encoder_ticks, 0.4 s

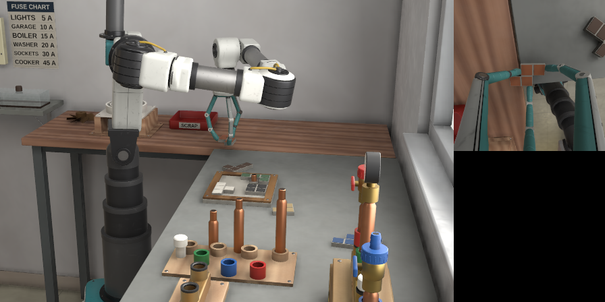R joints 84 17 -81 115 -96 99 62, 341 57 48, 0 0 -100, -83 -56 0, 54, tips 0 -27 200, 39 23 200, -24 14 200. Torso joints 316. Base. Camera -22 -1926 645, 17 94 -30, 98 -18 0
3004,2244,1124,3355,955,3179,2757,54,0,-27,200,39,23,200,-24,14,200,316,0,0,2048

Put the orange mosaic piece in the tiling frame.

3003,2285,1132,3389,962,3182,2798,39,0,-19,199,32,19,199,-17,9,199,316,0,0,2048
